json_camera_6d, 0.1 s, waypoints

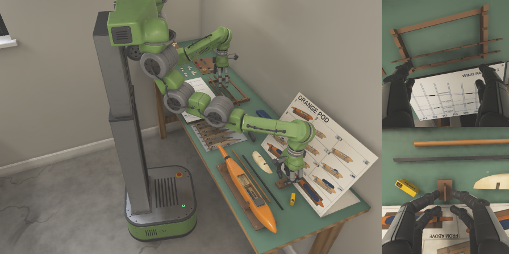R 391 206 1218, 2 76 65, -37 -60 71, 18, tips 18 -17 147, 18 17 147, -18 17 147, -18 -17 147. L 168 -274 1686, 2 76 65, 14 65 -75, 126, tips 18 74 147, 18 -74 147, -18 -74 147, -18 74 147. Base. Camera 998, -2 -76 -65
{"right": {"position": [0.391, 0.206, 1.218], "rotation": [-0.930, 0.254, -0.264, -0.366, -0.604, 0.708], "gripper": 0.018, "thumb": [0.018, -0.017, 0.147], "index": [0.018, 0.017, 0.147], "middle": [-0.018, 0.017, 0.147], "ring": [-0.018, -0.017, 0.147]}, "left": {"position": [0.168, -0.274, 1.686], "rotation": [0.990, -0.104, 0.092, 0.138, 0.645, -0.751], "gripper": 0.126, "thumb": [0.018, 0.074, 0.147], "index": [0.018, -0.074, 0.147], "middle": [-0.018, -0.074, 0.147], "ring": [-0.018, 0.074, 0.147]}, "base": [0.000, 0.000, 0.000]}

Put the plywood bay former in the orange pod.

{"right": {"position": [0.391, 0.206, 1.218], "rotation": [-0.933, 0.250, -0.258, -0.359, -0.606, 0.710], "gripper": 0.015, "thumb": [0.018, -0.014, 0.147], "index": [0.018, 0.014, 0.147], "middle": [-0.018, 0.014, 0.147], "ring": [-0.018, -0.014, 0.147]}, "left": {"position": [0.168, -0.275, 1.687], "rotation": [0.990, -0.105, 0.091, 0.138, 0.645, -0.752], "gripper": 0.126, "thumb": [0.018, 0.074, 0.147], "index": [0.018, -0.074, 0.147], "middle": [-0.018, -0.074, 0.147], "ring": [-0.018, 0.074, 0.147]}, "base": [0.000, 0.000, 0.000]}
